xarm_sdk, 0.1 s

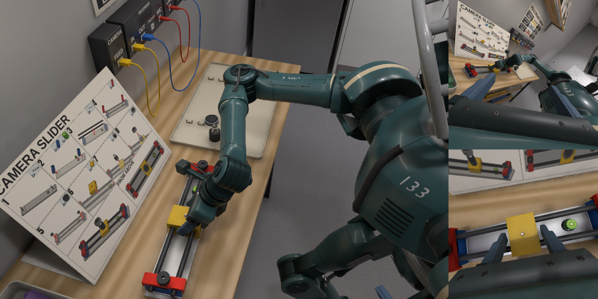R 489 -122 47, 47 -18 -86, -36 -93 1, 68. L 308 243 307, 19 -97 -13, -88 -22 42, 110. Base. Camera 482 395 792, -11 -69 -71, -99 15 0
right.set_servo_cartesian([489.3, -122.1, 47.3, 179.6, -30.1, -20.6])
right.set_gripper_position(529)
left.set_servo_cartesian([307.5, 242.6, 307.0, 106.8, -64.0, -4.4])
left.set_gripper_position(850)
base.move(0.0, 0.0, 0.0)

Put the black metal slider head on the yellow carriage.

right.set_servo_cartesian([489.3, -122.1, 59.3, 179.5, -30.2, -20.6])
base.move(0.0, -0.1, 0.0)
